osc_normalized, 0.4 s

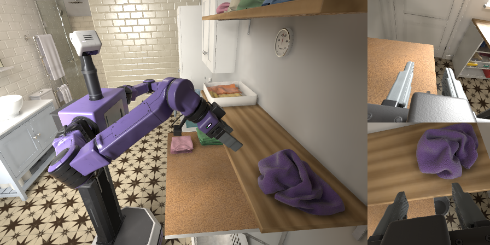R 667 -345 1346, 71 16 -69, 21 -98 -1, 70. L 444 133 1187, 8 -93 -36, -100 -8 0, 46. Base. Camera 597 -817 1647, -12 87 -47, 99 12 -3

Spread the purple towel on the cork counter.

[0.118, -0.070, -0.046, -0.005, 0.038, -0.295, -0.49, -0.003, -0.248, -0.337, -0.152, -0.012, -0.037, 0.03, 0.000, 0.000, 0.000]
